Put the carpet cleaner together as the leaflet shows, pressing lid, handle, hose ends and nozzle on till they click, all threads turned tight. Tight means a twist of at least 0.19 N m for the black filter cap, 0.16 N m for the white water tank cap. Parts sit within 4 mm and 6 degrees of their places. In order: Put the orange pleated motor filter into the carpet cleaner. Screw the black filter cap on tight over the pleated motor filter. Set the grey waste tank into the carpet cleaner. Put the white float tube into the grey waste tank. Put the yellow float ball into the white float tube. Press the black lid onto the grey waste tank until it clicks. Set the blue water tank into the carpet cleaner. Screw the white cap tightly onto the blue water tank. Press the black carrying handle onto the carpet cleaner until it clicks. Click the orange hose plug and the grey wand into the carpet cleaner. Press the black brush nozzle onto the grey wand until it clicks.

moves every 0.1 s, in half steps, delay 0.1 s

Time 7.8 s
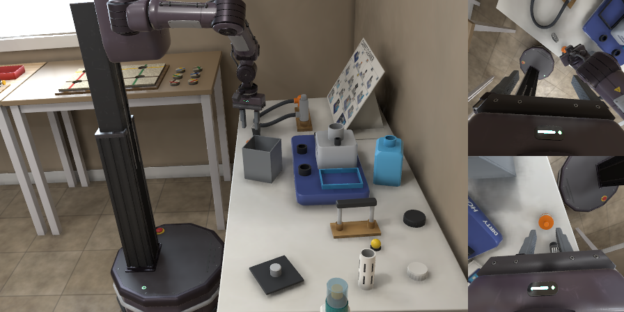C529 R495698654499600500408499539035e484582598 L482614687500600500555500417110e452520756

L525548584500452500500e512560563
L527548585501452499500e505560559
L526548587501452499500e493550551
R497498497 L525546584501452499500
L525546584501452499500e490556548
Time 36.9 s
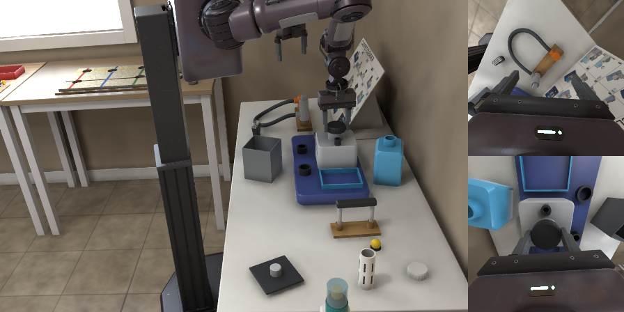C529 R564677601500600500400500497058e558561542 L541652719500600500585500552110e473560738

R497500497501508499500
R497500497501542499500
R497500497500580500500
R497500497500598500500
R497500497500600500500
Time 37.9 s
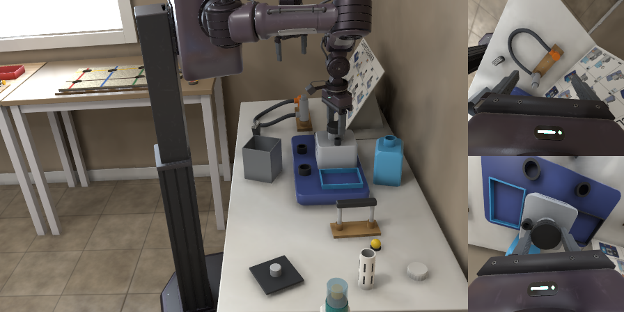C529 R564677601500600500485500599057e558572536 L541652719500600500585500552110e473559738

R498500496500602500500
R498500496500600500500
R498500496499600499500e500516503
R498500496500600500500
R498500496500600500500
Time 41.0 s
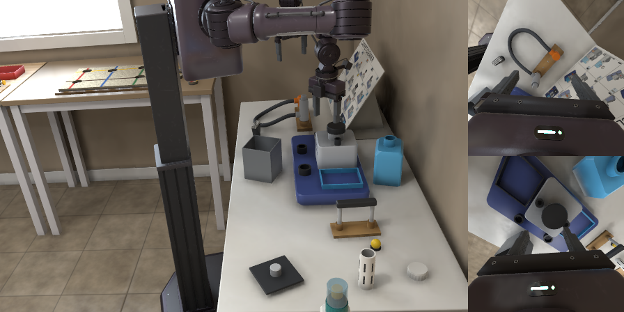C529 R550666602500600500572500431070e558571535 L541652719500600500585500552110e473560738

R417536504501454501500e510524531
R442542503501468501500
R470528500500484500500
hold
R497500497
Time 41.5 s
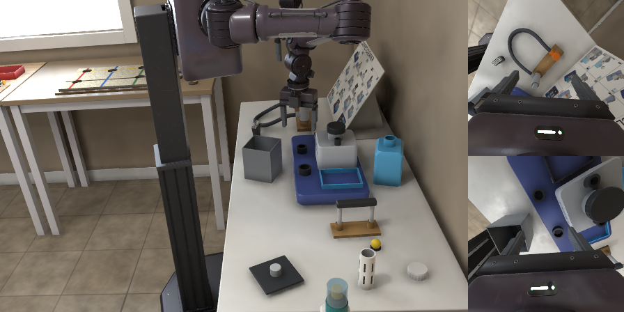C529 R534674603500600500590500456103e559575541 L541652719500600500585500552110e473560738

hold
hold
hold
B496501500
B485504500
B469509500
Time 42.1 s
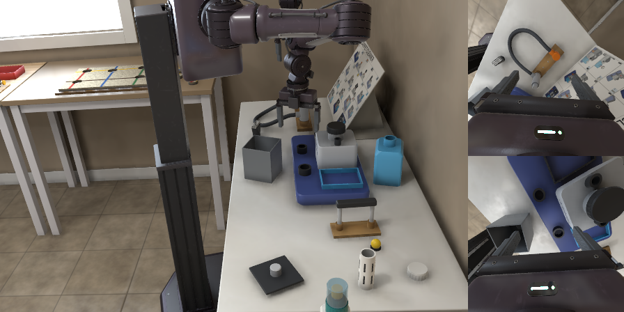C529 R534674603499600500590501456110e556576541 L540653719500600500585500552110e470560738

B457512500
B451514501
B451514501
B459512501
B474507500
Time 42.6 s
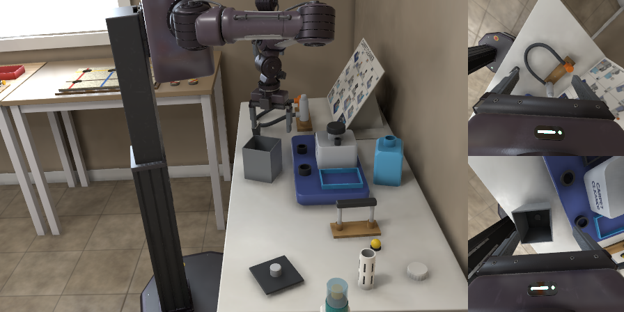C529 R506673605500600500590500456110e531576543 L513652721501600500585499552110e444560740

B490502500
hold
hold
hold
hold
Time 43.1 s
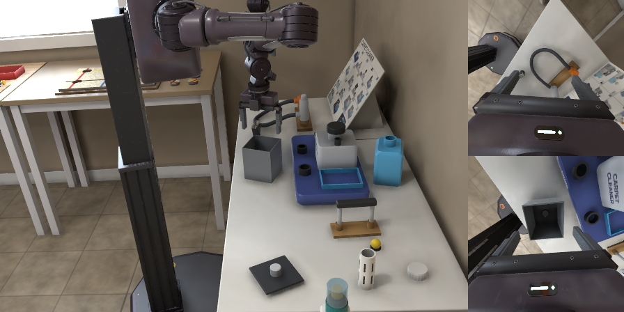C529 R505675605499600500590501456110e529576543 L512653721500600500585500552110e443560740

hold
hold
hold
hold
hold
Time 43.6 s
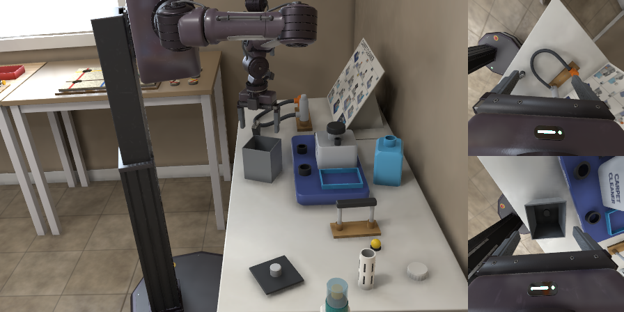C529 R503674606500600500590500456110e528576543 L509652721500600500585500552110e442560740

R500518497
R499536499
R499548499
R500552500
R501550499
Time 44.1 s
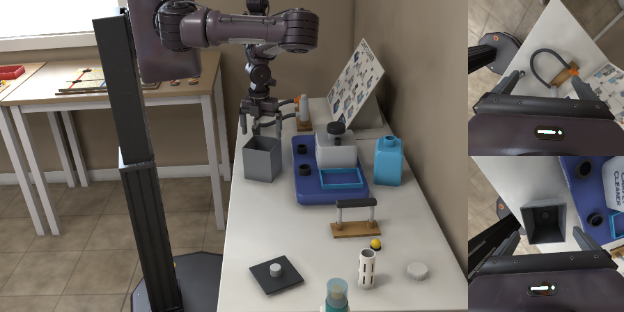C529 R504683606500600500590500456110e528582544 L510652721500600500585500552110e442560740

R503544497
R500538497
R497530497e499512510
R497516497
R499504499
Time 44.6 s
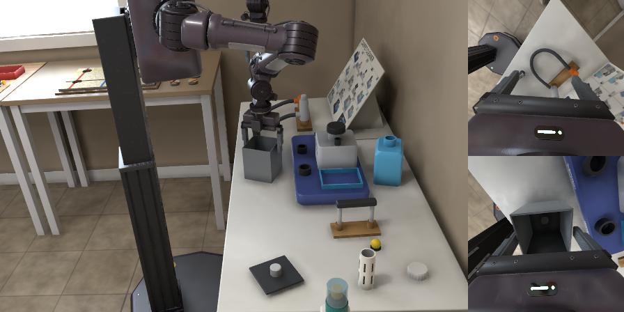C529 R504693606500600500590500456110e528587546 L510652721500600500585500552110e442560740

hold
R499498499500498500485
hold
hold
hold
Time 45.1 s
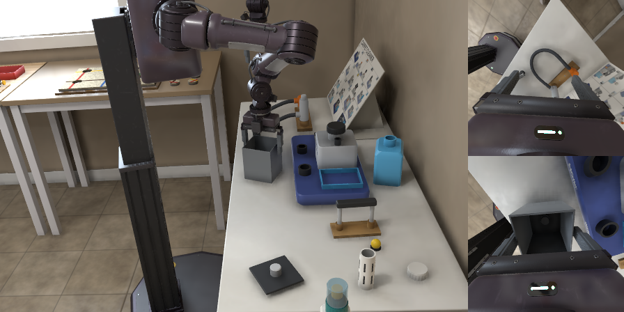C529 R504693606500600500590500457099e528587546 L510652721500600500585500552110e442560740

hold
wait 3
R503464500
R513428504501498499500
R532410513500494497500
R549412521497492497500
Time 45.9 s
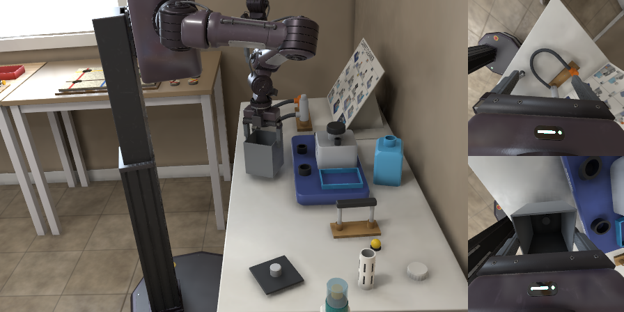C529 R507684607500600500591500458099e528579545 L510652721500600500585500552110e442560740

R563418529496488499500e503440517 Le507498498
R570424533497486497500e502440524
R575430534497486497500e500430530
R578436534497486497500e496432540
R580438537497486497500e490428548
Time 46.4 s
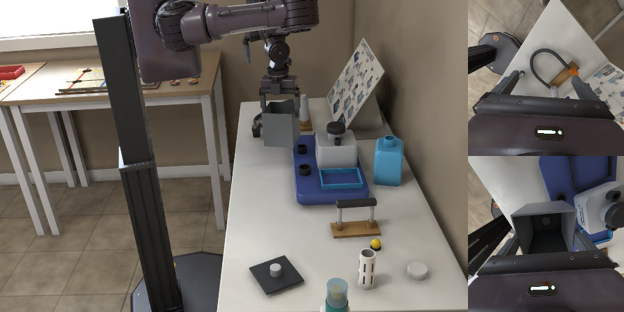C529 R525663616502600497595497469099e529562552 L510652721500600500585500552110e442560740

R582442535497484497500e489444550
R586448537497484494500e490464551
R588460538497484494500e492482561
R589484539497484497500e494500571
R583516537497484497500e494520577
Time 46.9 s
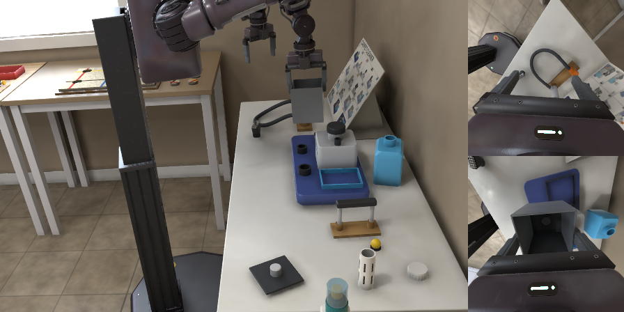C529 R549650627505600494599494484099e526553567 L510652721500600500585500552110e442560740

R569550532497486497500e497548574
R553574522497490497500
R531580510499494499500
R513570504
R503550497500500497500
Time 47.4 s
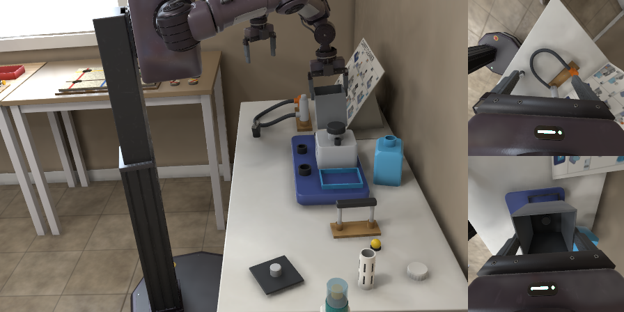C529 R565666634506599492600494494099e525567581 L510653721500600500585500552110e442560740

R496530496
R496522496
R497518497
R497510497
hold
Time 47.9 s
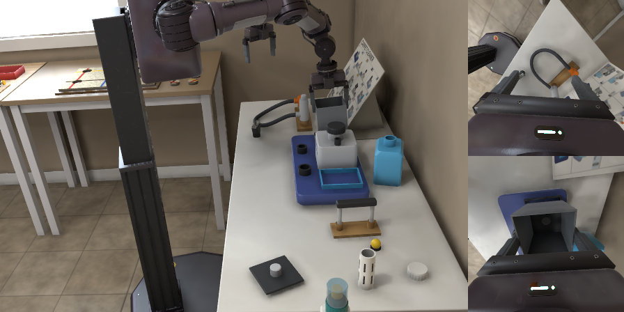C529 R565675634507599492600493494099e525571582 L510652721500600500585500552110e442560740

hold
hold
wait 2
R498504496501498501500
R498510496
R498512496
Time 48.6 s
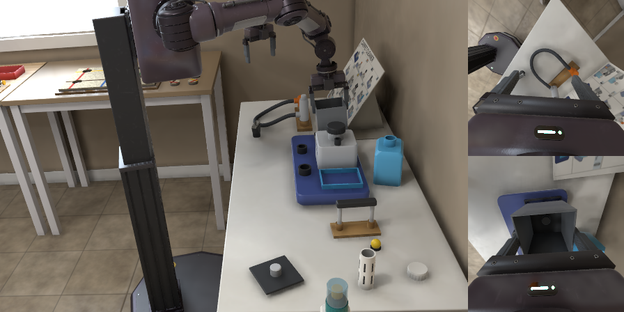C529 R565676634506599492600493495099e525572582 L510652721500600500585500552110e442560740

R496508499
R490504502
R489504506
R492508503501500501500
R498512496504500504500
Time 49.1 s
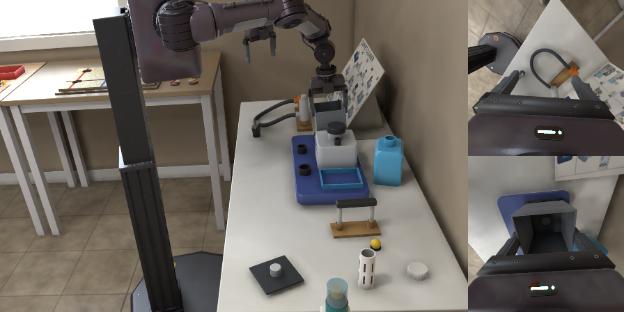C529 R564678635507599492600493495099e525574583 L510652721500600500585500552110e442560740

R505518489510500510500
R508520483515500514500
R505510486
hold
hold
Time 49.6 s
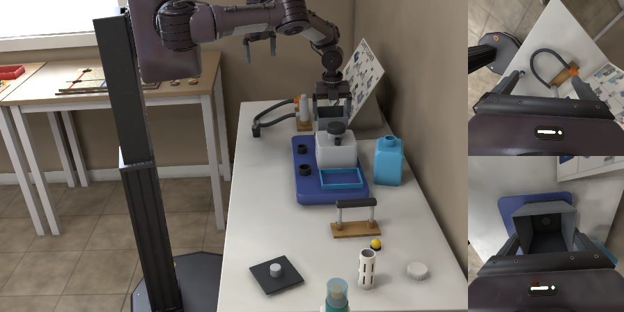C529 R566682633499600500600501495099e526577579 L510652721500600500585500552110e442560740

hold
hold
hold
R498500496501500501510
R498500496501500501508
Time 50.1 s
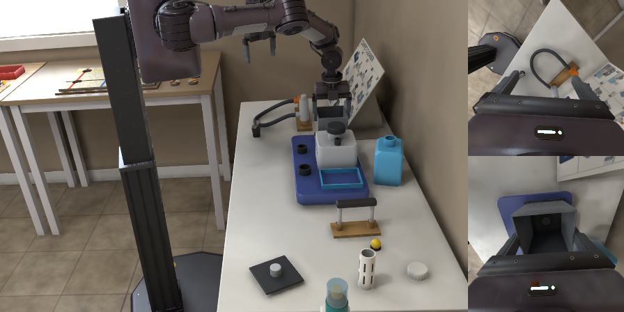C529 R566682633500600500600500495099e526577579 L510652721500600500585500552110e442560740

R498500496500500500500
hold
hold
R497498497
R496478496
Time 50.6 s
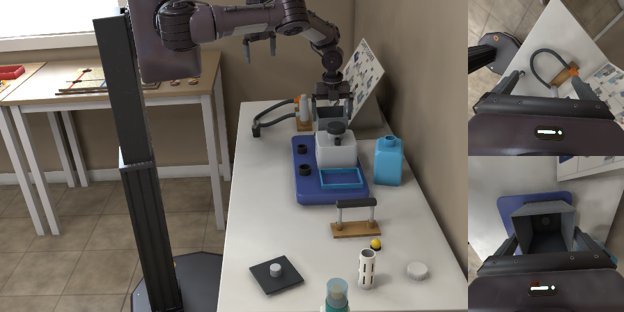C529 R566682633499600500600501495107e526577579 L510652721500600500585500552110e442560740

R497442494
R496428472e509446467
R493444431500498500500
R492468400500496500500
R495486388501496501500
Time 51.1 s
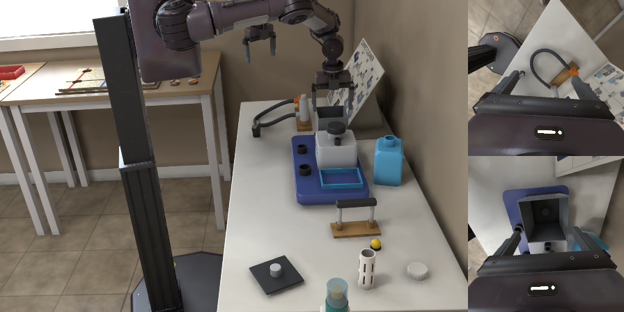C529 R565670623500600500600500496107e529565563 L510653721500600500585500552110e442560740

R495494386501496501460
R493498387500496500460e493486417
R492500391500498500460e487494417
R491504390499498501500e483510413
R493508387499496501460e477508416
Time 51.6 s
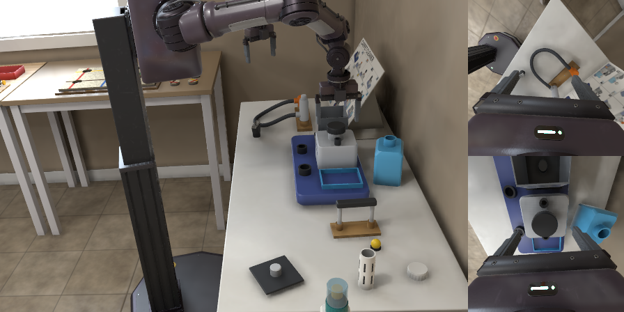C529 R564669593500600500600500499095e526563536 L510652721500600500585500552110e442560740

R493512387500496500468e472510419
R493514387e468518420
R492516388500498500500e467520430
R493514390500496500500e461524431
R493514390500496500500
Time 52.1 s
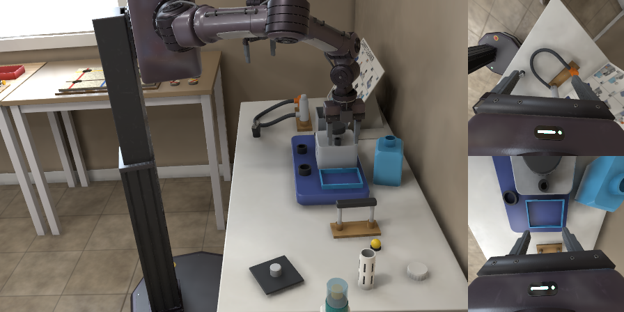C529 R563673563499600501600501502055e516567514 L510652721500600500585500552110e442560740

R492514391500496500500
R492514391e457518449
R493512390499498499500e457520455
R493514390499496499500e462516464
R495512391e465518470
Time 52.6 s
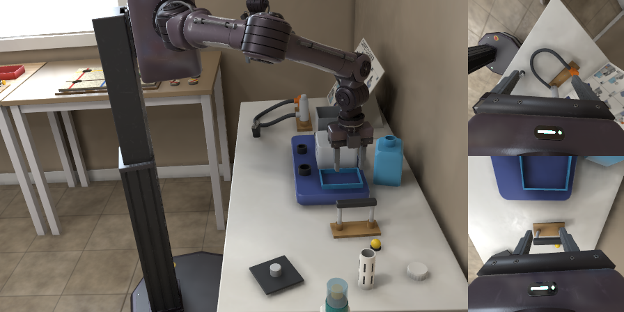C529 R561677532500600500600500506055e503571499 L510652721500600500585500552110e442560740

R494512393500498500500
R492514391500496500500
R494514393
R492514391499498499500
R492512391499496499500
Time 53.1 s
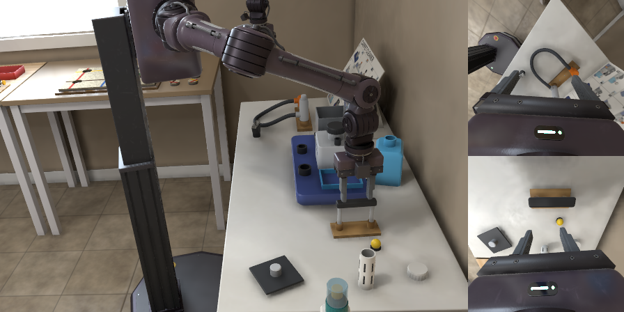C529 R560681502500600501600500509055e495574494 L510652721500600500585500552110e442560740

R494512393500496500500
R494512393
R494510401499498499500e516524509
R496508417499496499500e519526515 Le504500498
R492508444
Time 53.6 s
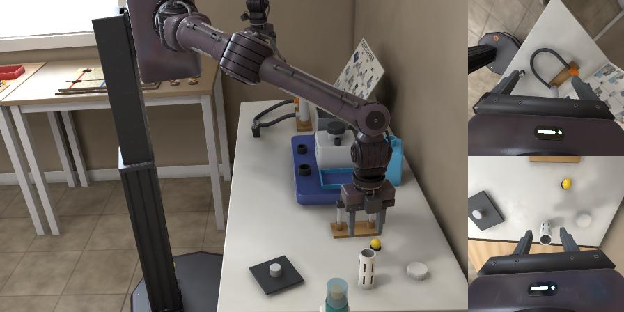C529 R559684473500600501599500511055e497579495 L510652721500600500585500552110e442559740

R499500477
hold
hold
hold
hold
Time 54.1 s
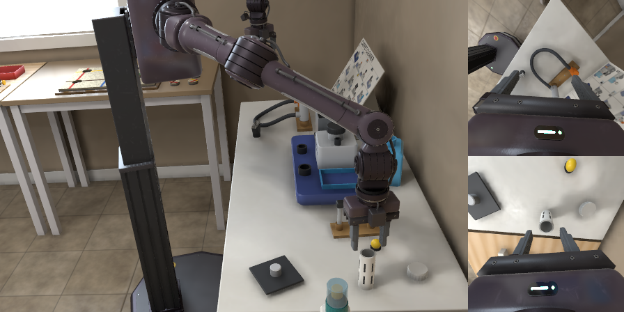C529 R559685468500600500599500512055e498580496 L510652721500600500585500552110e442560740

hold
R496498504
hold
hold
hold
R499516504
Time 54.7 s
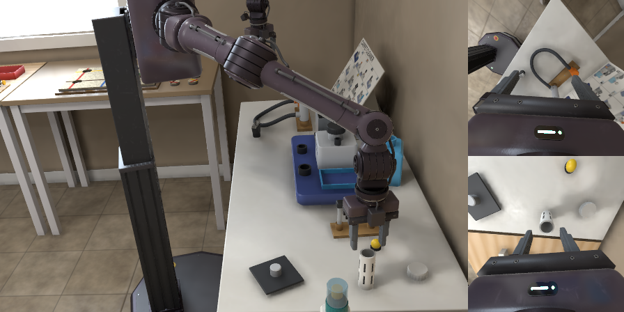C529 R559685469500600500599500512055e498580495 L510652721500600500585500552110e442560740

R500532506
R500538506
R500536503
R497532500
R497526500
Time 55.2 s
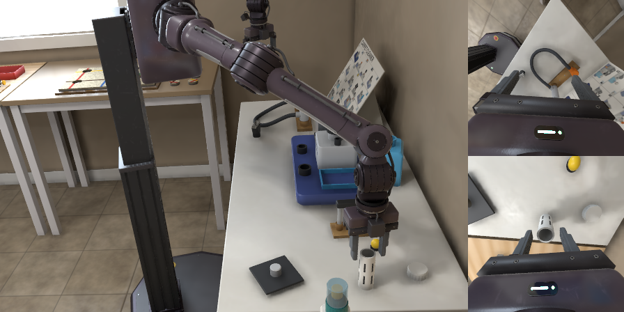C529 R559695469500600500599500512055e501585499 L510652721500600500585500552110e442560740

R496514502
hold
hold
R499498501499500499476
R499498501
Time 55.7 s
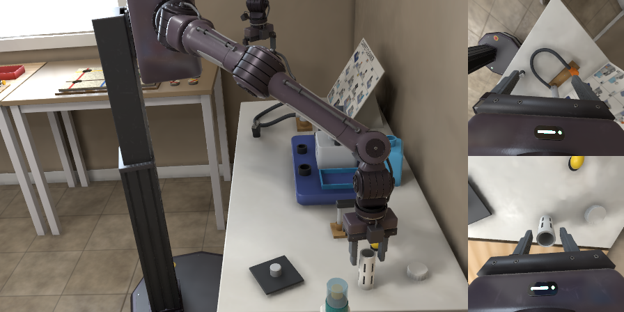C529 R559698469500600500599500512055e502587500 L510652721500600500585500552110e442560740

hold
hold
hold
hold
hold
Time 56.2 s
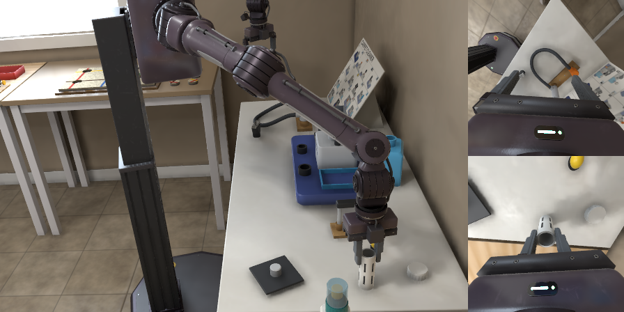C529 R559698469500600500599500512034e502587500 L510652721500600500585500552110e442560740

hold
R498464514
R498430528
R499424557
R499436584
R500444599
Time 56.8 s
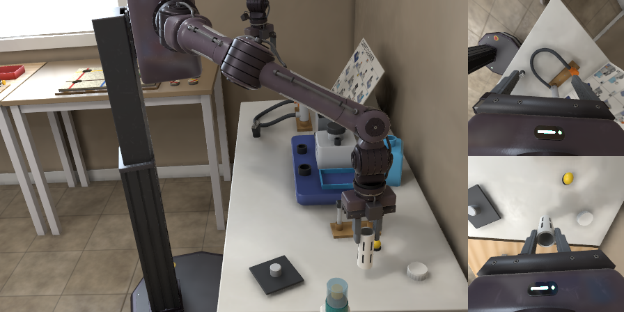C529 R559683481501600500599499512034e494578493 L510652721500600500585499552110e442560740

R501448602
R503452602e504480501
R502452600
R502454603
R501458602
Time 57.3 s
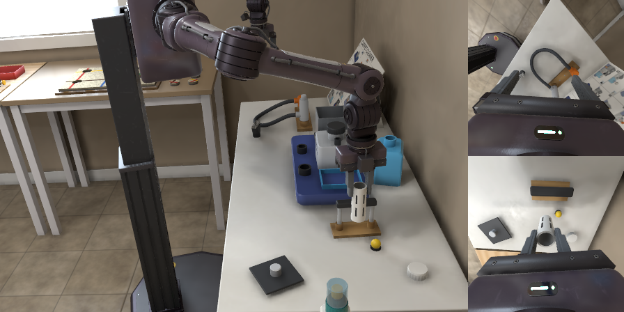C529 R561670508501600499599500512034e493574492 L510652721500600500585500552110e442559740

R501462605
R502468606
R504470607
R504472607e551478542 Le508498497
R501472608e552470546
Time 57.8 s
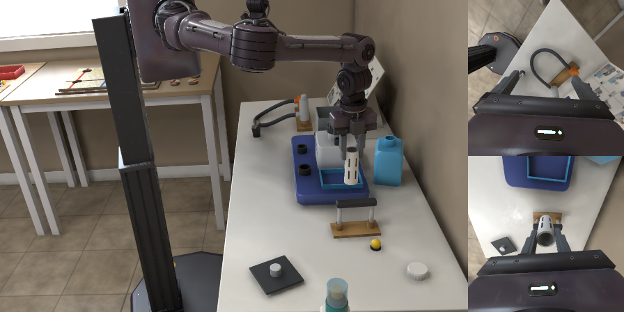C529 R562662538500600499599500512034e503571499 L510652721500600500585500552110e442559740

R502470606e553464555 Le503504500
R501472608e553468560
R502472606e550466566
R502472606e549470573
R502472606e545470578
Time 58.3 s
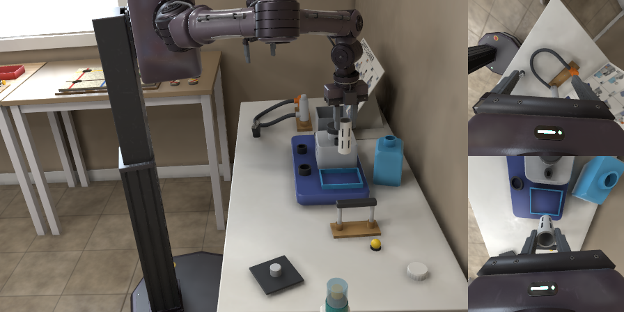C529 R563654567500600499599500512034e516561515 L510652721500600500585500552110e442560740

R502472606e541468585
R501472605e537478586
R501472605e531482590
R501472605e524476597
R504472605e519478600
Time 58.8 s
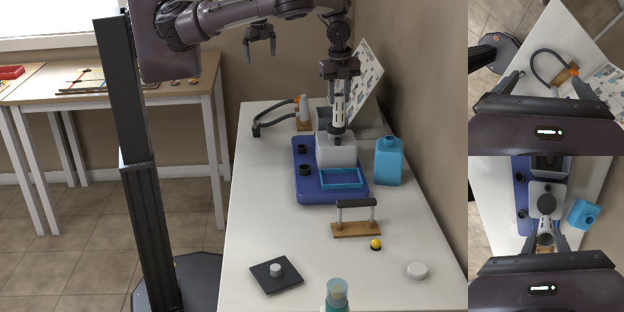C529 R564647597500600499599500512034e525554539 L510652721500600500585500552110e442560740

R502472603e515490601
R504472605e510504600
R502476603
R502500598
R500530585
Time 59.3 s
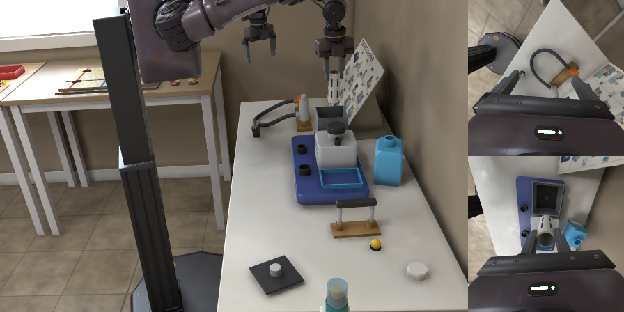C529 R565642626500600499599500512034e527554565 L510652721500600500585500552110e442560740

R499568551
R499592518
R500598497
R498592493
R497582494
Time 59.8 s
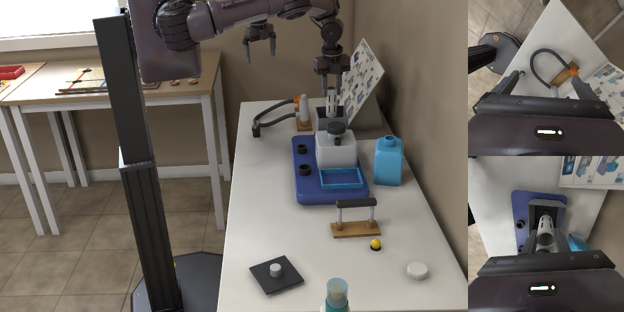C529 R566665634500600500599500512034e527568575 L510652721500600500585500552110e442560740

R497570497
R497548500
R497530497
R497522494e496510516
R497518494e496508516
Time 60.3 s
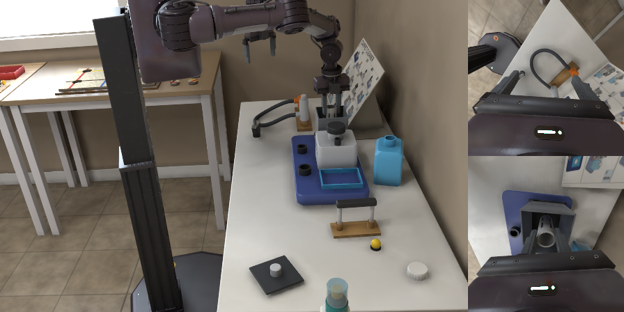C529 R566678634500600499599500512034e527576578 L510652721500600500585500552110e442560740

R497510497
hold
R499496499
hold
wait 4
R498498493
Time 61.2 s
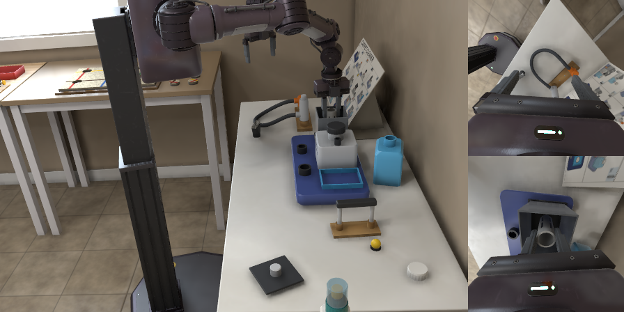C529 R566680634500600500599500512034e526577578 L510652721500600500585500552110e442560740

hold
R497498494
hold
hold
R497504497
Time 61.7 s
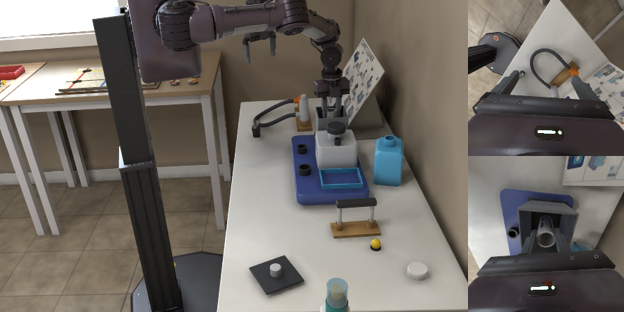C529 R566680633500600500599500512034e527576578 L510652721500600500585500552110e442560740

R497510497
R498514496
R498514496
R496518496
R496520496
